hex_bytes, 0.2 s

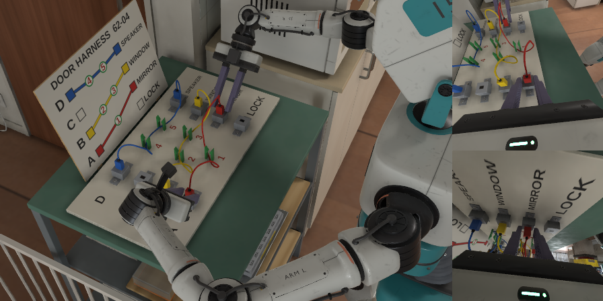R -14 1088 1127, -32 71 -63, 89 0 -45, 32. L -97 1089 807, 32 71 63, 89 1 -45, 32. Base. Camera 1144, 0 75 66, 100 0 0

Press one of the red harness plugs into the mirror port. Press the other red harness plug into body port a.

7FD7FB7EA800820800C047FF8017EC8007E57FFC03800800800
